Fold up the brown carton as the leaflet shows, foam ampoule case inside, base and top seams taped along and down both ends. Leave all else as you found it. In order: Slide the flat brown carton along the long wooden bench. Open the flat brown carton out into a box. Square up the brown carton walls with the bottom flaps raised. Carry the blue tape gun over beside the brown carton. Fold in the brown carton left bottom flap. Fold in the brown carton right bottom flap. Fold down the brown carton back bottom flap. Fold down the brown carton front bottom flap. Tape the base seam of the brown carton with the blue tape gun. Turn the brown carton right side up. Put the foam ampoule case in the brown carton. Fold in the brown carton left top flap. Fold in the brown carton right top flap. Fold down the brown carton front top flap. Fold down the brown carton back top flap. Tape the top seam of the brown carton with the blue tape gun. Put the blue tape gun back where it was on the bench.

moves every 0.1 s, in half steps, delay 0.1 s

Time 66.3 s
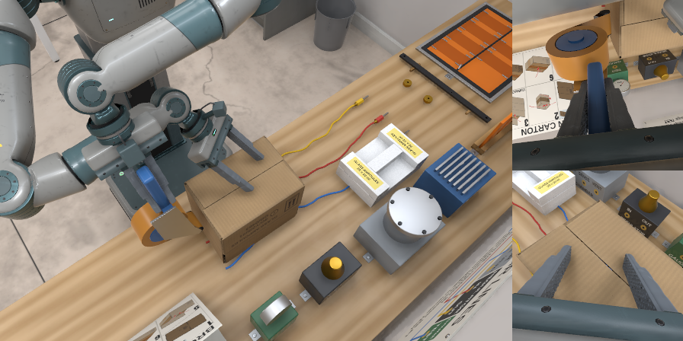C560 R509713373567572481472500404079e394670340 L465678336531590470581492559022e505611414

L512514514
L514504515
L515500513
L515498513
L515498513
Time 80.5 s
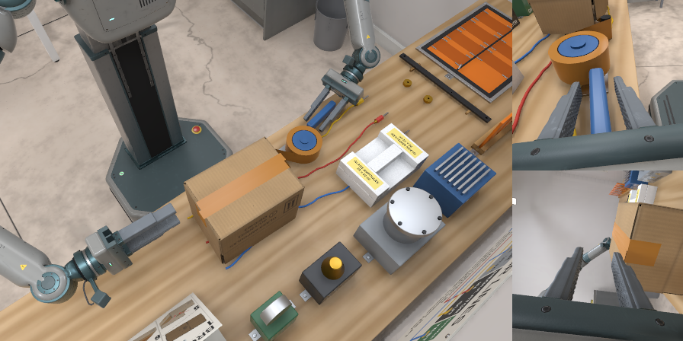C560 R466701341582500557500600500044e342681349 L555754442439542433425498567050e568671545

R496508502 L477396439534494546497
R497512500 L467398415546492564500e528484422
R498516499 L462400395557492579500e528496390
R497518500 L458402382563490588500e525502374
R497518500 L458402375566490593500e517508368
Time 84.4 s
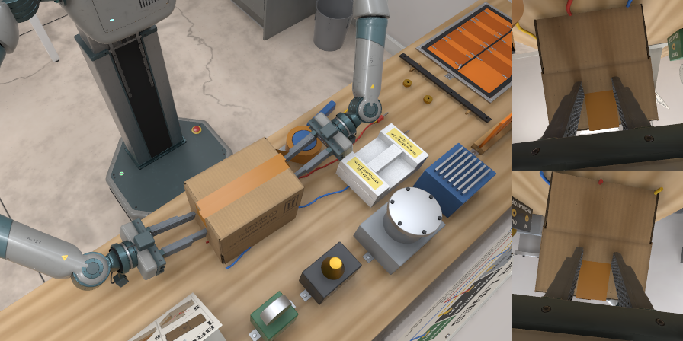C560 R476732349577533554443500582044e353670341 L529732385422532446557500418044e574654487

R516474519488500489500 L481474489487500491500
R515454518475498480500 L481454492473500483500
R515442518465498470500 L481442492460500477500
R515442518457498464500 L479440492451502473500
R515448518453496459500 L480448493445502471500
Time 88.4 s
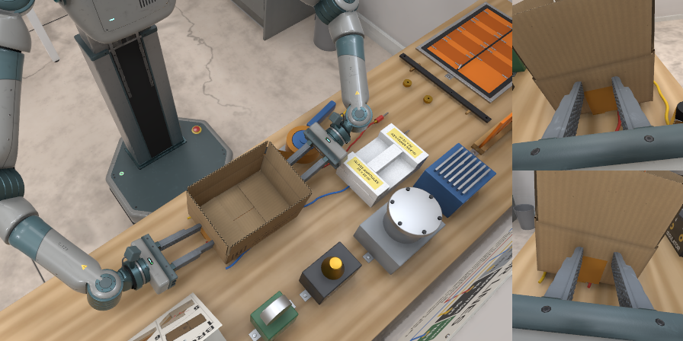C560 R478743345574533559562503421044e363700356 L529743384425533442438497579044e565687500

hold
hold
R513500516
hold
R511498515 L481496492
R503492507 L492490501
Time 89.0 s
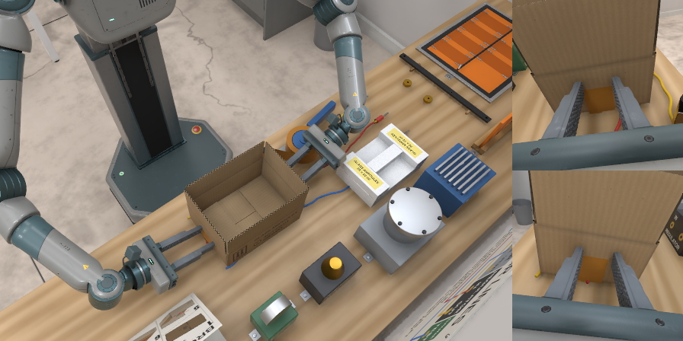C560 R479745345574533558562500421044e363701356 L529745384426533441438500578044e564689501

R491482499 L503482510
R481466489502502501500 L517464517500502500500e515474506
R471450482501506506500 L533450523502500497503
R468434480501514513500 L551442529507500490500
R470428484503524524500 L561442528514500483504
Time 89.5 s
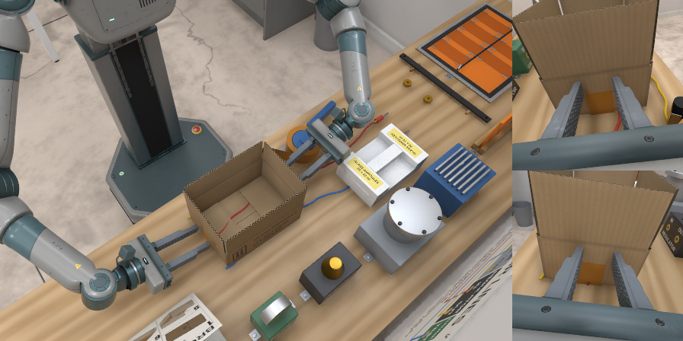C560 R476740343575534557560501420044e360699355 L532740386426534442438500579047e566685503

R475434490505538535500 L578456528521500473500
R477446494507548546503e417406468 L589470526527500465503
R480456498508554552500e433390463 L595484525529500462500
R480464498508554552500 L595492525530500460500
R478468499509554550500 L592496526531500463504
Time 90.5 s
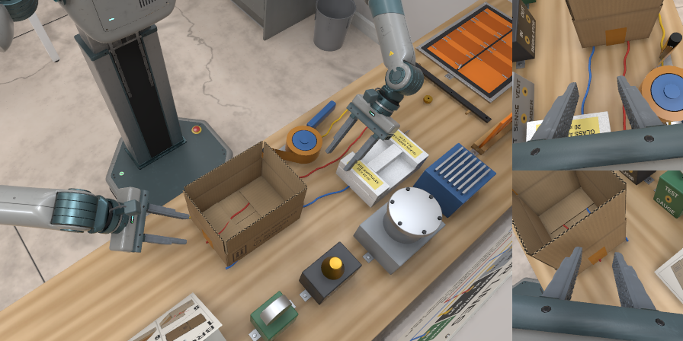C560 R467723341561578515489527404047e341667344 L567733396453580463438500579063e577655501

R467460499507568563503 L615492532538500453503e497434442
R464458502506566565500 L617490531538500453500e493438434
R463456503507566566500 L619488532536500452504
R461456510507566566500 L619486532537500450500
R463456511507562563500 L612486532535500454500
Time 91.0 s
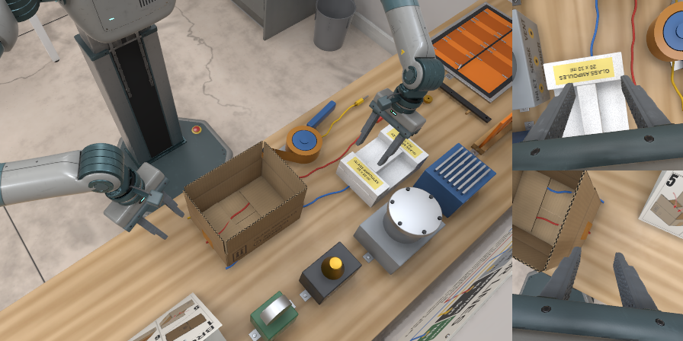C560 R461715341525597500439516422050e357658337 L590732402482597486438500579070e576643490

R473466510505544548500 L579488524527500465500
R484478508503526527500
L515494506
hold
hold
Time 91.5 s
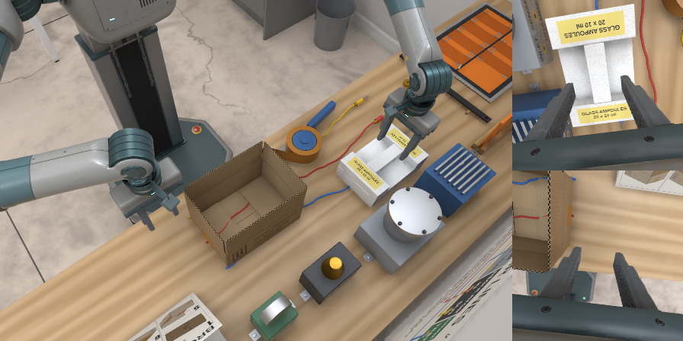C560 R457711342501600499420500440050e372652334 L603730405500600500438500578070e575638482

hold
hold
hold
R497500500
hold
hold
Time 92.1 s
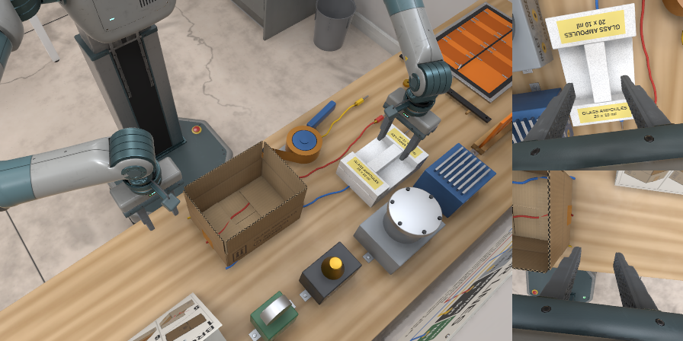C560 R457711342500600500420500440050e372652334 L603730405500600500438500579070e575638482

L498528503
L497560505
L495580504
L496580502
L496570502
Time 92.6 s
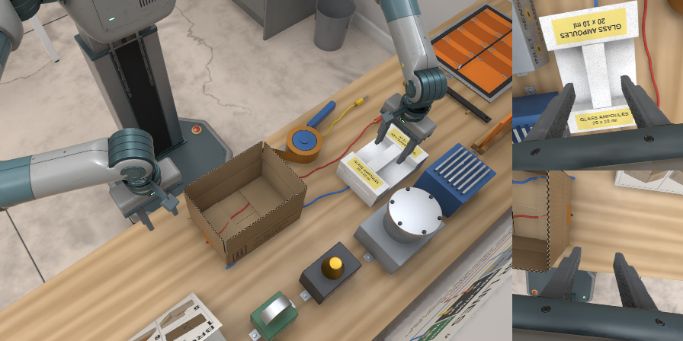C560 R457711342500600500420500440050e372652334 L603737405500600500438500579070e574642481

L496558502
L496538502
hold
hold
L499500502500500500460
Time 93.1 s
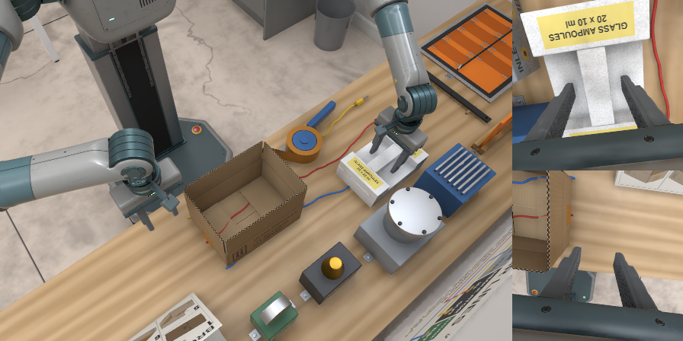C560 R457711342500600500420500440050e372652334 L602748405500600500438500579070e573648479

L499498502500500500460
L499498502500500500460
L498498503500500500465
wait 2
L494472501
L491444499
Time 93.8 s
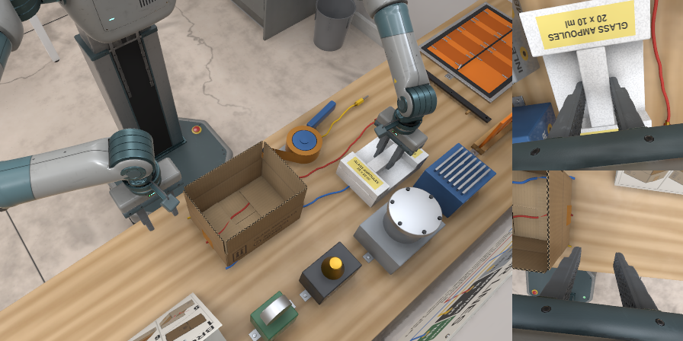C560 R457711342500600500420500440050e372652334 L603749405500600500438500579035e573649479

L486408495
L480378493
L474362492e508424510
L468354490e503418507
L457356484
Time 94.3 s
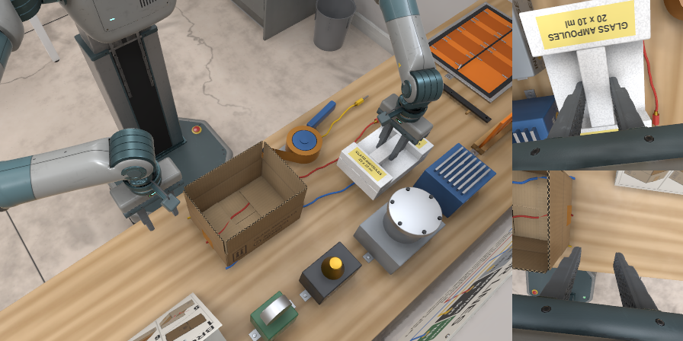C560 R457711342500600500420500440050e372652334 L600733404500600500438500579035e575639482

L442366479
L421380469
L402394463500502500500
L386412457
L375426451
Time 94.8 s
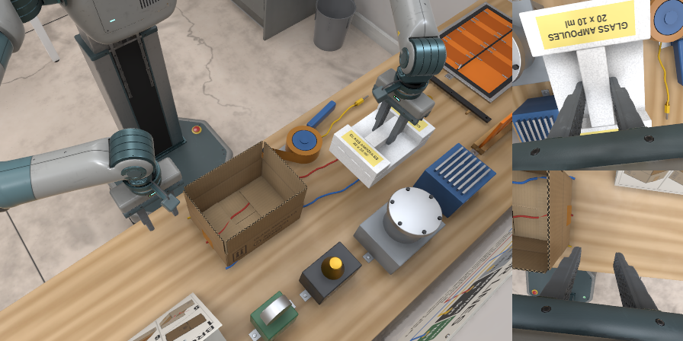C560 R457711342500600500420500440050e372653334 L588708399500600500438500579035e574624483

L368444448
L362460446e472470436
L359476447500502500500e469480429
L357486446e464482423
L355492445499504502500e460490418
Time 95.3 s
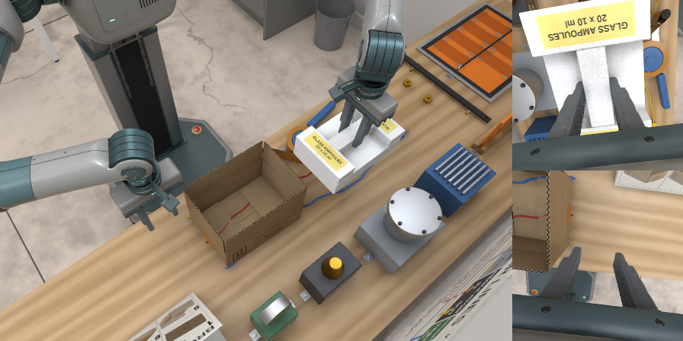C560 R457711342500600500420500440050e372652334 L562697389501600500439500579035e570617473

L354494444e453492413
L354494444e449494410
L354494444e442494408
L355494445500502500500e436496406
L354496446e431498407
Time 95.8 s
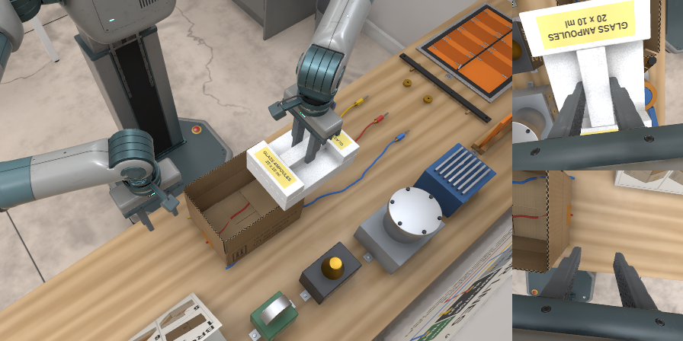C560 R457711342500600500420500440050e372652334 L533697377500600500440500580035e561614457

L354496446e423502404
L360496448499502502500e423502411
L399496463e442502437
hold
L481496496
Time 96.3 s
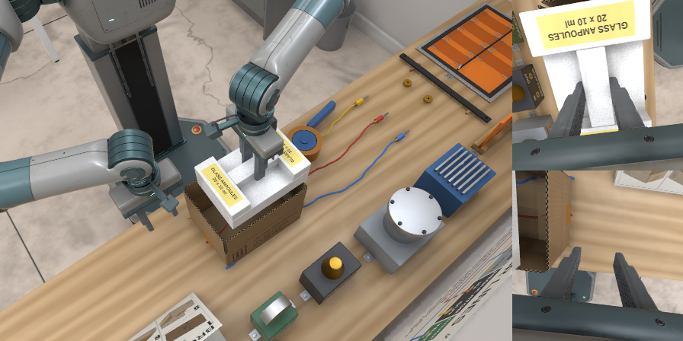C560 R456711342500600500420500440050e372652334 L506697366500600501441500581035e546613439

hold
hold
hold
L499516502
L498540503
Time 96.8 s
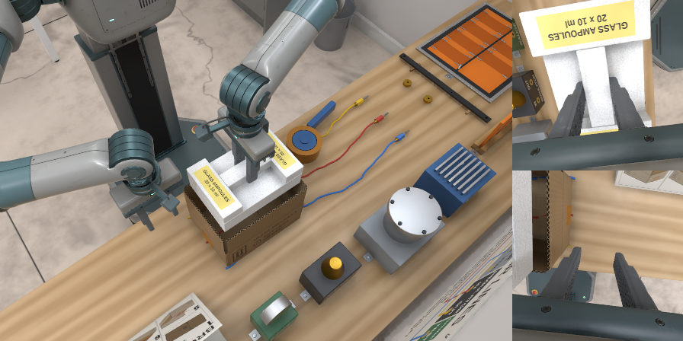C560 R457711342500600500420500440050e372652334 L503697365500600500441500581035e545613438

L499560504
L501568506
L502578504
L502590504
L499596504
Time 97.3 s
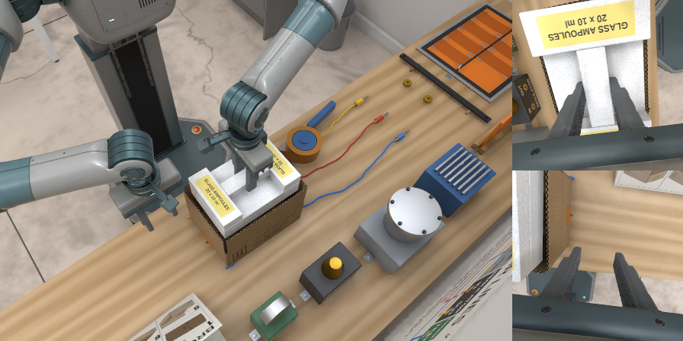C560 R457711342500600500420500440050e372652334 L503708365500600500441500581035e545620437

L499600504
L499602504
L499600504e487562484
L500600503
L500596503
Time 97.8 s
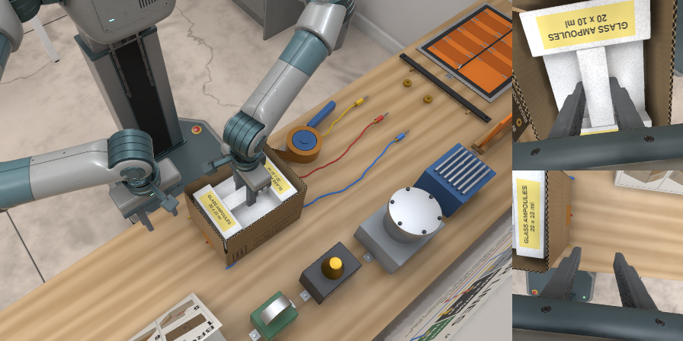C560 R457711342500600500420500440050e372652334 L503729365500600500441500581035e545633434

L499576504
L499554504
L499536504
L499528504
L500516503
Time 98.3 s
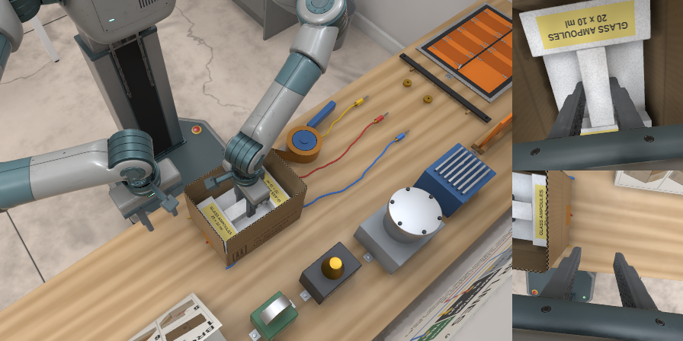C560 R457711342500600500420500440050e372652334 L503745365500600500441500581035e543643433

hold
L500500503500502500500
hold
hold
hold
L500496503500500500500
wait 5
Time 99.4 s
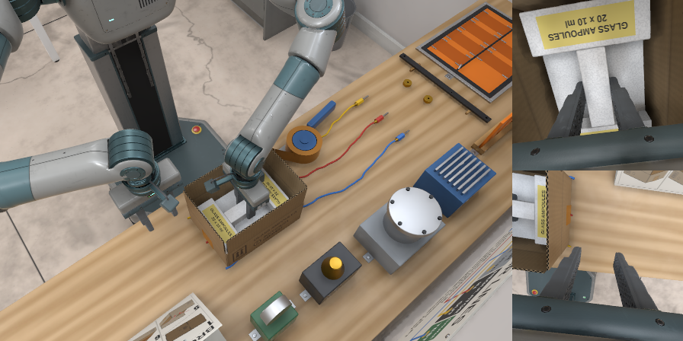C560 R456711342500600500420500440050e372652334 L503747365500600500441500581035e542644433

hold
hold
L500496503500500500524
L500498503
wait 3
L499472504
L499432504
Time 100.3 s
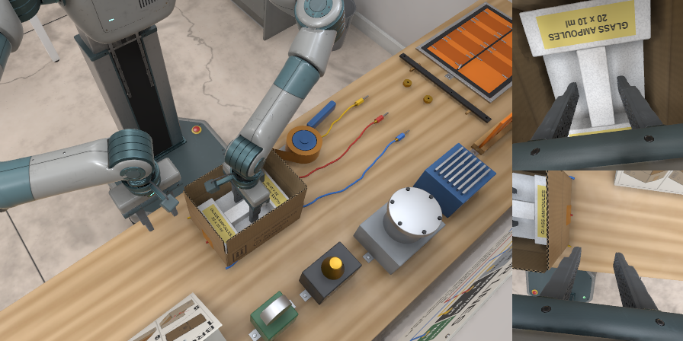C560 R456711342500600500420500440050e372652334 L503747365500600500441500581059e542644433

L500392503
L502370504499500502495
R501498506 L508366510497500505500
R503498507 L518370520494500508481
R508498510 L531384532488500516500
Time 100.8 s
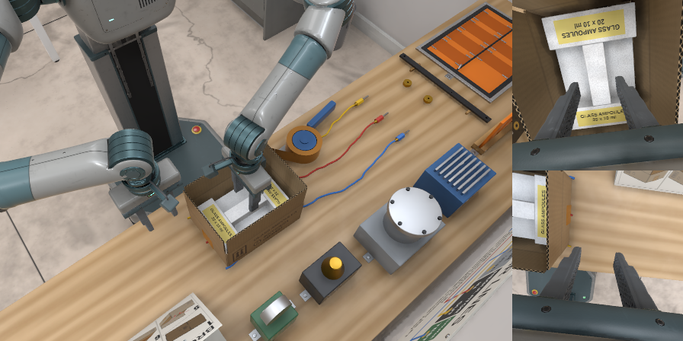C560 R456711342500600500420500440050e372652334 L504728365499600499441500581054e545633435

R512498514 L549400545483500525486
R521498519 L565422558477500533500e602492636
R528498527 L578442567472500539485e607514661
R536498535 L586464573470502543500e603544680
R543498540 L589486575468500546491e590572685
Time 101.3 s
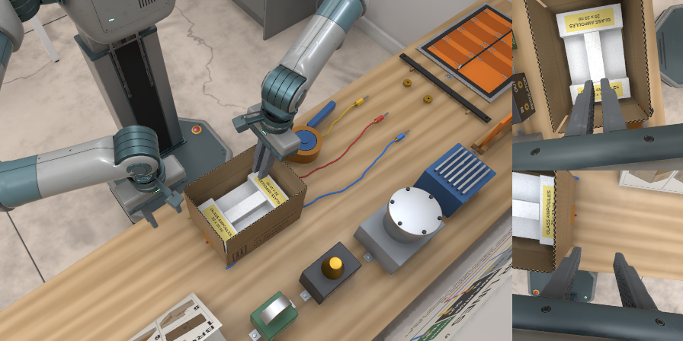C560 R459711344500600500420500440050e375653334 L513709373483598487441500581009e563626457

R549496545500502500500 L584510572468500546500e569588676
R551498548 L577534564469500544500
R551498548 L559562549474500538500
R547498545500502500500 L539586532478500528500
R535498534 L519582518485500518500
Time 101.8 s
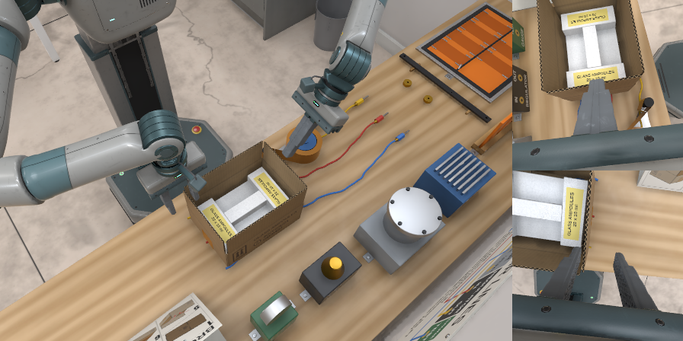C560 R469711353500600500419500441050e386654335 L530712387455583468442500581000e577642491

R519500521 L509554509
L502524504
hold
hold
hold
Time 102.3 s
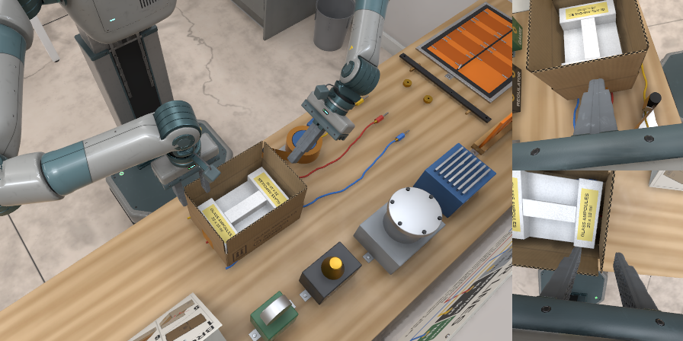C560 R474711357500600500419500442050e392654335 L533723389448577462442500581000e577652497

hold
hold
L497498500
R497496500 L496498499
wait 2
R497498500
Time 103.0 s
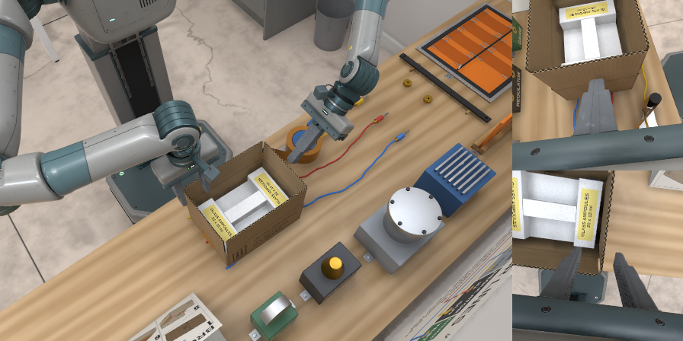C560 R474711357500600500419500441050e392654335 L532723389448577462442500581000e577652497

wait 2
R502526501 L492498497500498500500
R505550503500498500500 L486498495
R510564507 L480498491
R515558510 L476498488500498500500
R520542517 L473498483
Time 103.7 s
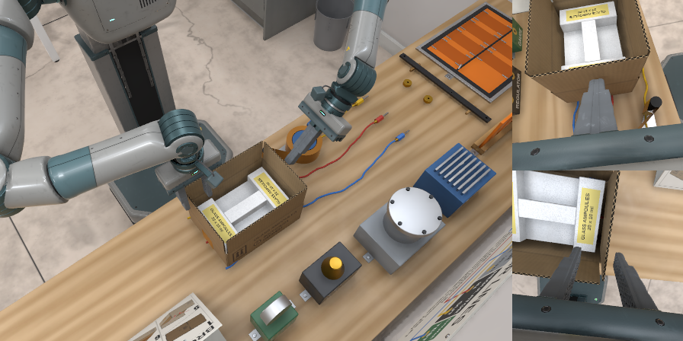C560 R475718358500600500419500441050e393658336 L530723387448577462441500581000e577652496

R525526520 L468498480
R529516525 L464500475
R530512526 L461504472
R531512529 L461510472
R530516526 L461516472
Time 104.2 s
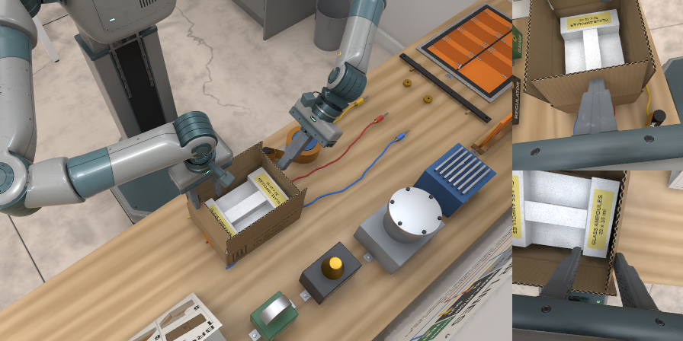C560 R480723361499600499419499441050e398661338 L525723383449577462440500580000e576652491

R530520526 L461522475e487512459
R530524526 L463526476e488512462
R527530524 L468530480
R527534521 L471532482
R522538518 L475534487
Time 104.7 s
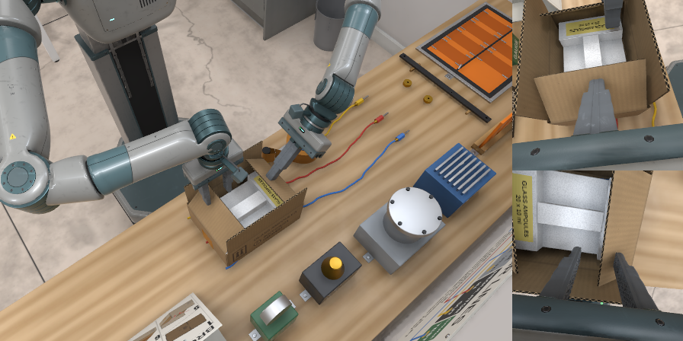C560 R486728366499600500419499441050e405664340 L518728378449577462440500580000e574654485

R518542515 L478536489
R515546513 L480540491
R514544512501500498535 L483540493
R520532517 L485530497
R530520524501500498540 L490520500
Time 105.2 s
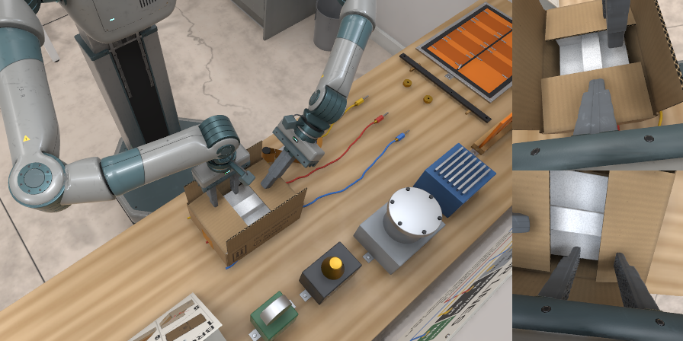C560 R490736369499600500419499441068e409669343 L515734376449577461440500580000e572658481

R535510527501500498537
R539504532 L499500502
R527502521 L511462495499500502500
L525420486498500503500
L538390470497500505500
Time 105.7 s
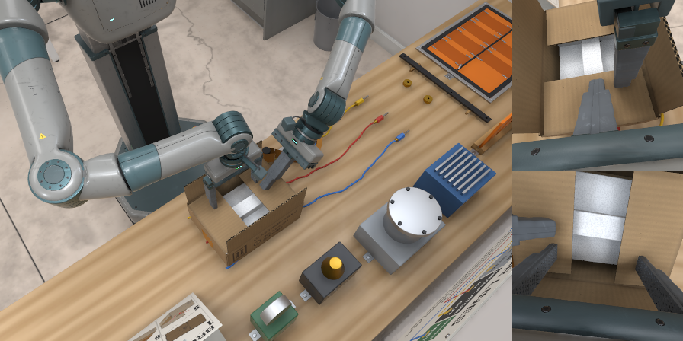C560 R496737373499600500419499441120e416670346 L515733375448576461440500580000e571659480

L543378457497500505500
L543380442497500505500e495454462
L539388434497500505500
L527420448
L514454470
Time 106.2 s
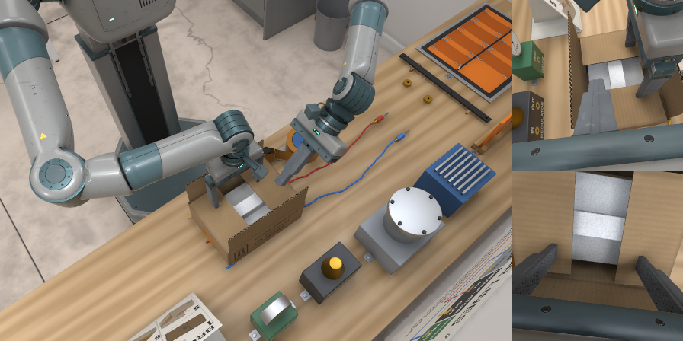C560 R497737373500600500419500441120e416670346 L524711365446574460440500580000e572650477

hold
hold
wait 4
L500500503
hold
hold
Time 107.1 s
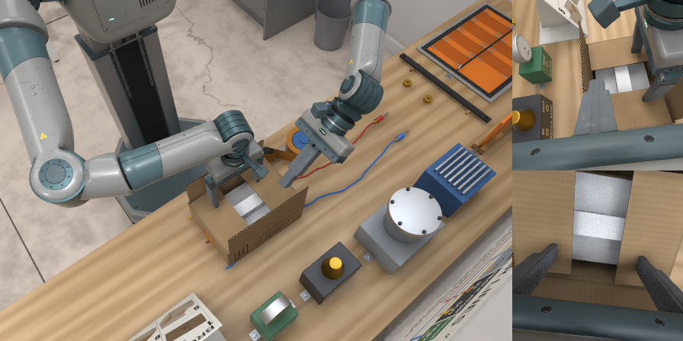C560 R497737374500600500419500441120e416670346 L525707363445573459440500580000e571648475

hold
L514506476500502500500
L529514452
L533530443
L526542452
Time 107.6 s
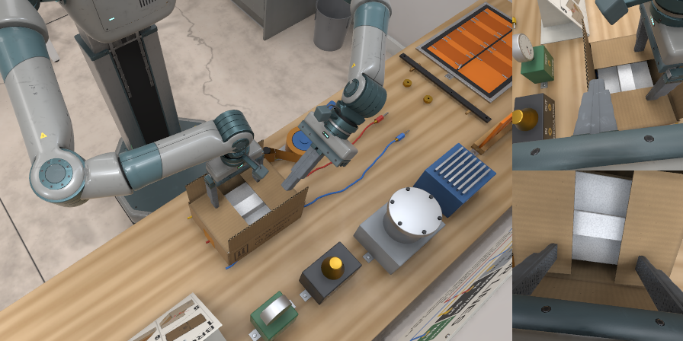C560 R497737374500600500419500441120e416670346 L528708360445573459441500581000e570649472

L512548476
L497544500
L484536523
L475524536
L467520543
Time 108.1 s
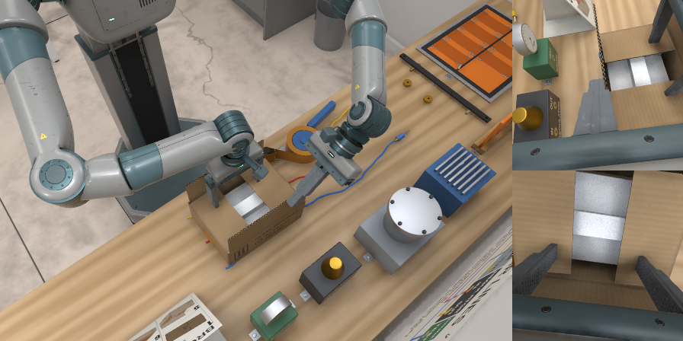C560 R497737374500600500419500441120e416670346 L530717355445573460441500581000e567655467

L465522546
L464530548
L465538546e508510523
L468546541e505516521
L472550536
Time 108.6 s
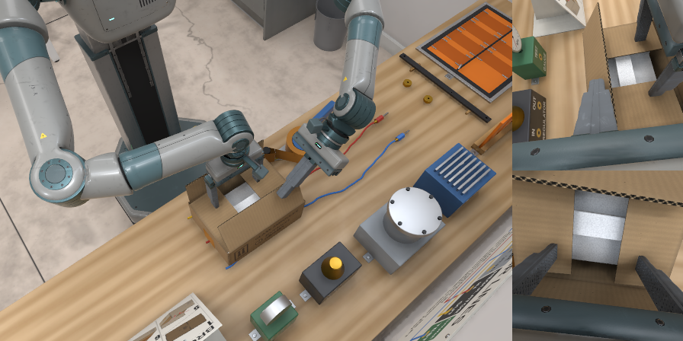C560 R497737374500600500419500441120e416670346 L524720363445573459440501580000e570656474

L476554530
L483556525
L487554518
R499496504500498500488 L491550513
R501458506498498499500 L494536508
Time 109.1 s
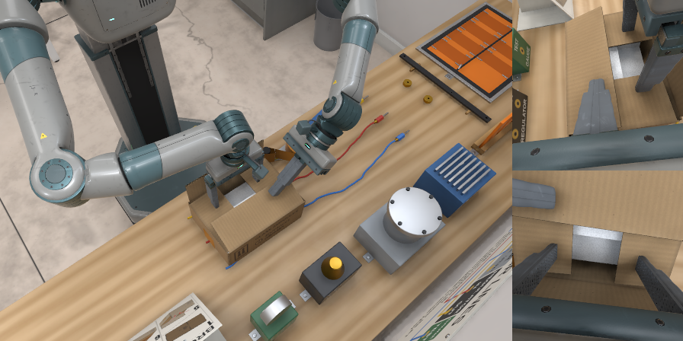C560 R497737374500600500419500441120e416670346 L520730368445573459441500580000e570660478

R501416508498496496480
R501390513492492490500 L497512505
R500390517488482482494
R500412524479470471500
R502434528471458458495
